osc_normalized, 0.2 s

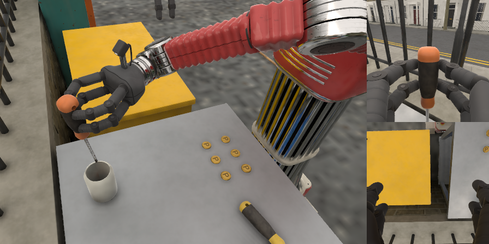R 521 -223 337, 0 0 -100, 0 100 0, 126, tips 18 -74 147, 18 74 147, -18 74 147, -18 -74 147. L 789 107 283, 88 46 -9, 46 -89 1, 24, tips 19 20 147, 18 -20 146, -18 -19 146, -18 20 146. Camera 760 473 600, -32 -63 -71, -91 40 6

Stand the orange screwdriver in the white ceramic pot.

[0.000, 0.000, 0.000, 0.000, 0.000, 0.000, -1.00, 0.000, 0.000, 0.000, 0.000, 0.000, 0.000, 0.000, 0.000, 0.000, 0.000, 0.000, 0.000, 0.000, 0.000, 0.000, 0.000, 0.000, 0.000, 0.85, 0.000, 0.000, 0.000, 0.000, 0.000, 0.000, 0.000, 0.000, 0.000, 0.000, 0.000, 0.000]
